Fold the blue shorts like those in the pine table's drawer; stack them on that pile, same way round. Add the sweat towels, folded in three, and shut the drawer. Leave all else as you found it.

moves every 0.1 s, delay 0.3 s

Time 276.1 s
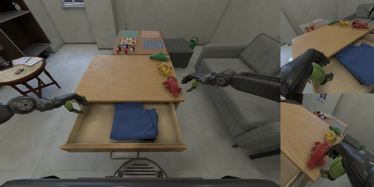C550 R574621366477597509475485596050t515514624i521579625m504579625r487580622l472582609e623550276 L423619327543590496474508404033t515477624i521430625m504430626r488429621l473427609e366554240 E500550

R497498503499501499500
R493497508499502498500
R488495513500503497500e488491518
R485495516499503496500
R483493518499503495500
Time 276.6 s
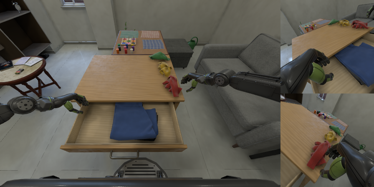C550 R572621368478597508476487596050t515514624i521579625m504579625r487580622l472582609e622549278 L423619327543590496474508404033t515477624i521430625m504430626r488429621l473427609e366554240 E500550

R483494518499504495500
R484494516499504495500
R487495514499503496500
R491496510500502497500
R494497506
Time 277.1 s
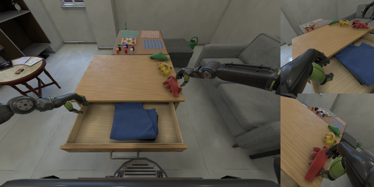C550 R564619377487599507481491598050t515514624i521579625m504579625r487580622l472582609e613545290 L423619327543590496474508404033t515477624i521430625m504430626r488429621l473427609e366554240 E500550

R497498503500501499500
hold
hold
hold
R501500499
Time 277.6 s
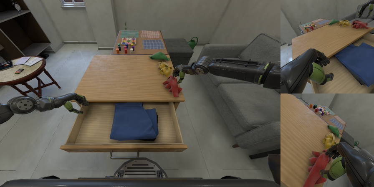C550 R561618381490599506483492598050t515514624i521579625m504579625r487580622l472582609e609544294 L423619327543590496474508404033t515477624i521430625m504430626r488429621l473427609e366554240 E500550

R501502499
R501504499
R500505499
R500505499
R500505499
R501505499
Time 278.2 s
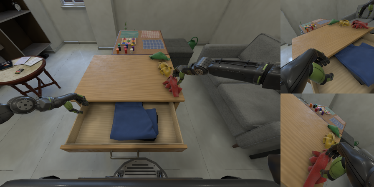C550 R561619381490599507483492598050t515514624i521579625m504579625r487580622l472582609e609545294 L423619327543590496474508404033t515477624i521430625m504430626r488429621l473427609e366554240 E500550

R501504499
R500504499
R500505499
R501505499501500500500
R501505499
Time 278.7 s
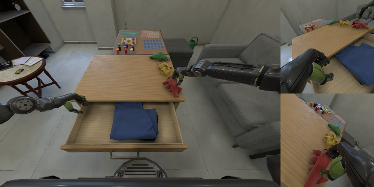C550 R561623381490599507483492598050t515514624i521579625m504579625r487580622l472582609e609547294 L423619327543590496474508404033t515477624i521430625m504430626r488429621l473427609e366554240 E500550

R501505499
R501504499
R501504499
R500505499
R500505499
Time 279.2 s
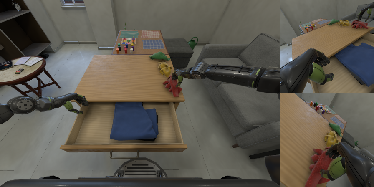C550 R561626381490599507483491598050t515514624i521579625m504579625r487580622l472582609e609549295 L423619327543590496474508404033t515477624i521430625m504430626r488429621l473427609e366554240 E500550

R500504499
R501504499
R501505499
R500505499
R500505499
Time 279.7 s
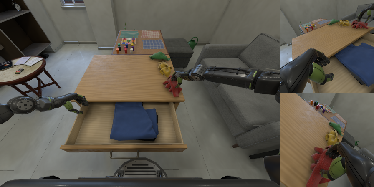C550 R561629381490599507483491598050t515514624i521579625m504579625r487580622l472582609e608550295 L423619327543590496474508404033t515477624i521430625m504430626r488429621l473427609e366554240 E500550

R501504499
R501504499e498500502
R500503500
R500501500
hold
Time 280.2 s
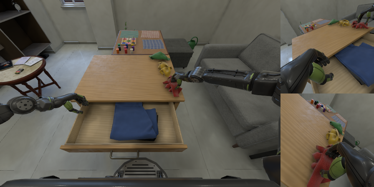C550 R561632380490599507483491598050t515514624i521579625m504579625r487580622l472582609e608552296 L423619327543590496474508404033t515477624i521430625m504430626r488429621l473427609e366554240 E500550

hold
R501498499t500502500i500499500m500499500r500499500l500499500 L501498499t500501500i500499500m500499500r500499500l500499500
R501491498t500505500i500498500r500494500l500494500 L504496500501500502500t500507500i500493500m500493500r500493500l500494500
R500482497t501511499i500495500m500498500 L507494501501499503500
R499473496t501516497i500492499m500496499 L512491502501498505500
R498468494t500497500i500501500m500499500r500503500l500503500 L516488503501498506500
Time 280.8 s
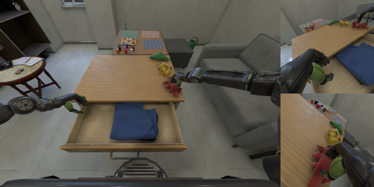C550 R561630380490599507483491598046t515517624i521578625m504578625r487576622l472578609e608551295 L424619327542591497474509404040t515481624i521425626m504425626r488425622l473423609e366554240 E500550

R497471493i500503500e505485494 L518488505502498506500
R498484494500499500500t499490502e502490497 L512492503
R500495497
L501499499
hold
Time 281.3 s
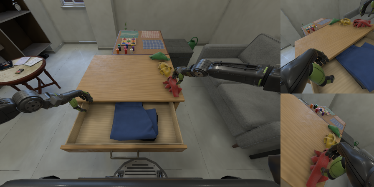C550 R560618378490599508483491598045t515517624i521577625m504577625r487578622l472580609e610545292 L430614329534594500477509403046t515484624i521423625m504423626r488422622l473421609e366553244 E500550

hold
R496497494 L506497502500500501500
R491494489 L513495505501499502500
R485491484 L521492508501499504500
R481490479 L527491510501499505500
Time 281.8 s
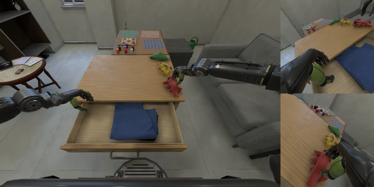C550 R559618377490599507483491598046t515516625i521577625m504577625r487578622l472580609e611544292 L431614329534594500477508403046t515484624i521423625m504423626r488422622l473421609e366553245 E500550

R479490476 L530490511501498505500
R479490476500500501500 L529490511501498504500
R479489477 L529490511501499504500
R479489477 L529490511501499505500
R479489477e498493501 L529491512501498505500
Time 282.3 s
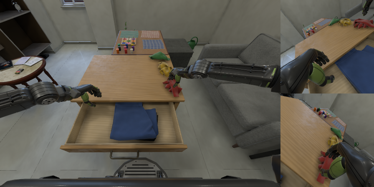C550 R548613366489599508483491598046t515516625i521577625m504577625r487578622l472580609e613543290 L446609336526597503479508403046t515484624i521423625m504423626r488422622l473421609e369551260 E500550

R479489477e496492502 L529490512502498505500e518491538
R478489476e496494503 L529490511502499505500e521489536
R479489477499500501500e495495504 L528490511501499505500
R481491479e496496504 L526491510501498504500
R483492482e494495505 L523492509501498504500
